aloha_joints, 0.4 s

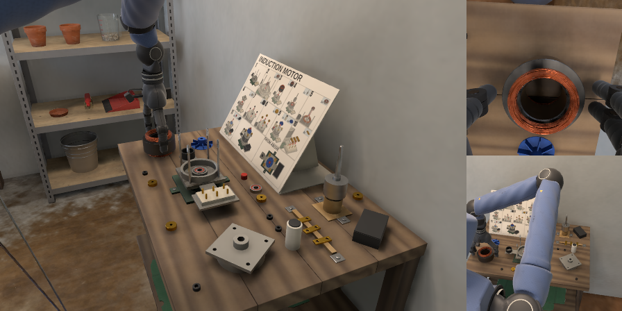R joints 114 0 -114 110 -60 15 104, 589 180 51, 0 0 -100, -7 100 0, 122, tips 0 -73 176, 15 71 178, -15 71 178. Torso joints 624. Base. Camera 481 -882 542, 28 84 -47, 95 -31 0
[1.994, 0.004, -1.994, 1.915, -1.043, 0.265, 1.818, 0.80, 0.000, -0.073, 0.176, 0.015, 0.071, 0.178, -0.015, 0.071, 0.178, 0.624, 0.000, 0.000, 0.000]

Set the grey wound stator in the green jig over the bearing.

[1.992, 0.003, -1.995, 1.916, -1.042, 0.260, 1.818, 0.71, 0.000, -0.062, 0.176, 0.015, 0.064, 0.178, -0.015, 0.063, 0.178, 0.624, 0.000, 0.000, 0.000]
